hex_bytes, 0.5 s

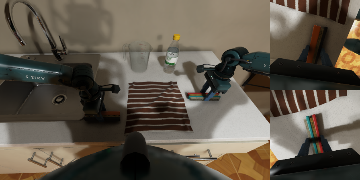R 330 463 387, -9 100 1, 1 -1 100, 37. L -137 466 282, 8 100 0, -1 0 -100, 38. Base. Head 0 48. Camera 1403, 0 74 67, 100 0 0

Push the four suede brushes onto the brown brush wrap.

89F7F06B5800800800B5981A7FA6E5800800800B20800800800800800
